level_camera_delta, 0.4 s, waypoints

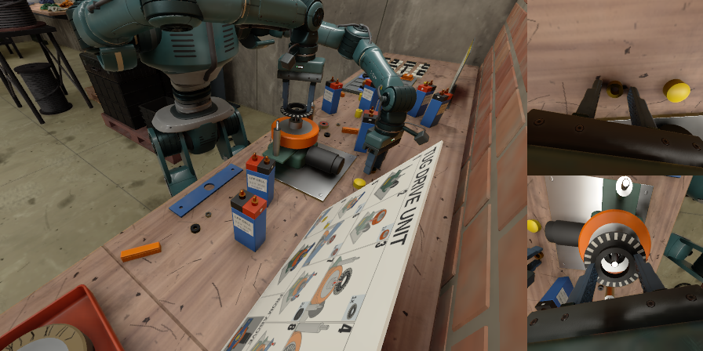R 96 276 641, 0 100 1, -96 0 28, 55. L 333 439 575, 0 100 -1, -80 -1 -60, 40. Base. Camera 1315, 1 64 77, 100 -1 0

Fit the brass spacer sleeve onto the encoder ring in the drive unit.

R500523500500500500491 L500502500500500501460
